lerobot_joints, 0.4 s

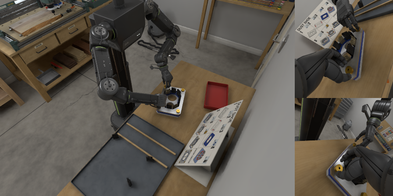R joints 61 43 -93 85 110 -60 -92, 426 -146 918, 0 0 -100, -49 87 0, 28, tips 13 19 104, 21 59 105, 5 59 105, -8 35 48, -18 34 43. L joints 29 36 -78 120 4 -68 58, 362 34 917, 1 0 -100, -90 44 -1, 28, tips 12 -18 105, 20 -59 105, 5 -58 105, -8 -34 49, -18 -34 43. Torso joints 885. Base. Camera 823 -736 1873, -41 48 -78, 80 59 -5
{"right_j1.pos": 60.9, "right_j2.pos": 42.7, "right_j3.pos": -93.3, "right_j4.pos": 84.7, "right_j5.pos": 110.5, "right_j6.pos": -60.0, "right_j7.pos": -91.7, "right_grip.pos": 34, "right_thumb_x.pos": 13.5, "right_thumb_y.pos": 19.3, "right_thumb_z.pos": 104.4, "right_index_x.pos": 20.8, "right_index_y.pos": 59.3, "right_index_z.pos": 105.3, "right_middle_x.pos": 4.6, "right_middle_y.pos": 59.4, "right_middle_z.pos": 105.2, "right_ring_x.pos": -8.5, "right_ring_y.pos": 35.2, "right_ring_z.pos": 48.1, "right_little_x.pos": -18.2, "right_little_y.pos": 34.3, "right_little_z.pos": 43.4, "left_j1.pos": 28.5, "left_j2.pos": 36.5, "left_j3.pos": -77.9, "left_j4.pos": 120.4, "left_j5.pos": 4.0, "left_j6.pos": -68.4, "left_j7.pos": 57.8, "left_grip.pos": 34, "left_thumb_x.pos": 12.3, "left_thumb_y.pos": -18.4, "left_thumb_z.pos": 104.6, "left_index_x.pos": 20.0, "left_index_y.pos": -59.1, "left_index_z.pos": 105.0, "left_middle_x.pos": 5.4, "left_middle_y.pos": -58.3, "left_middle_z.pos": 105.3, "left_ring_x.pos": -8.0, "left_ring_y.pos": -34.3, "left_ring_z.pos": 48.7, "left_little_x.pos": -18.4, "left_little_y.pos": -33.9, "left_little_z.pos": 43.5, "t1.pos": 885.5, "forward.pos": 0.0, "left.pos": 0.0, "turn_left.pos": 0.0}

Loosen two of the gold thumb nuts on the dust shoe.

{"right_j1.pos": 59.6, "right_j2.pos": 55.0, "right_j3.pos": -97.4, "right_j4.pos": 105.5, "right_j5.pos": 74.6, "right_j6.pos": -29.1, "right_j7.pos": -18.9, "right_grip.pos": 38, "right_thumb_x.pos": 12.5, "right_thumb_y.pos": 17.8, "right_thumb_z.pos": 104.3, "right_index_x.pos": 19.8, "right_index_y.pos": 61.3, "right_index_z.pos": 105.3, "right_middle_x.pos": 5.6, "right_middle_y.pos": 61.4, "right_middle_z.pos": 105.2, "right_ring_x.pos": -8.4, "right_ring_y.pos": 33.4, "right_ring_z.pos": 55.2, "right_little_x.pos": -18.1, "right_little_y.pos": 32.8, "right_little_z.pos": 46.9, "left_j1.pos": 55.6, "left_j2.pos": 42.0, "left_j3.pos": -97.6, "left_j4.pos": 113.3, "left_j5.pos": 52.0, "left_j6.pos": -37.1, "left_j7.pos": 0.9, "left_grip.pos": 39, "left_thumb_x.pos": 12.3, "left_thumb_y.pos": -17.0, "left_thumb_z.pos": 104.6, "left_index_x.pos": 20.1, "left_index_y.pos": -61.1, "left_index_z.pos": 105.0, "left_middle_x.pos": 5.4, "left_middle_y.pos": -60.7, "left_middle_z.pos": 105.3, "left_ring_x.pos": -8.2, "left_ring_y.pos": -33.5, "left_ring_z.pos": 55.3, "left_little_x.pos": -17.3, "left_little_y.pos": -32.9, "left_little_z.pos": 47.2, "t1.pos": 884.9, "forward.pos": -0.1, "left.pos": -0.2, "turn_left.pos": 0.0}
